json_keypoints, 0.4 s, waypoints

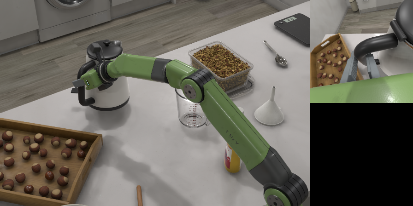R 724 125 179, 78 27 -57, 27 -96 -8, 22. Camera -441 752 1141, 61 -49 -63, -63 -78 -1
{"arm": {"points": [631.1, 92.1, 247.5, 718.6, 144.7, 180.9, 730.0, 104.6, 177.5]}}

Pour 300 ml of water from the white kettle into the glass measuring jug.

{"arm": {"points": [560.3, 73.3, 293.9, 649.8, 119.7, 228.1, 655.0, 100.7, 224.7]}}
